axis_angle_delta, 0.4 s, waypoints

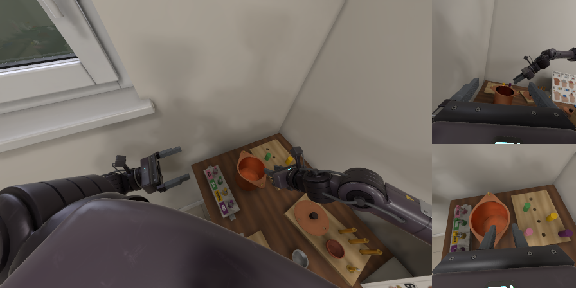R 452 -66 179, 48 44 -76, 68 -73 0, 35. L 290 230 286, 72 -69 4, -69 -72 11, 110. Base. Camera 120 30 698, 55 25 -80, 41 -91 0

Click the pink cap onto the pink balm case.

right position: 6.7 -5.6 -8.4; rotation: -0.71 0.70 0.08 1.6
left position: 0.0 0.0 0.0
base: 0.0 0.0 0.0
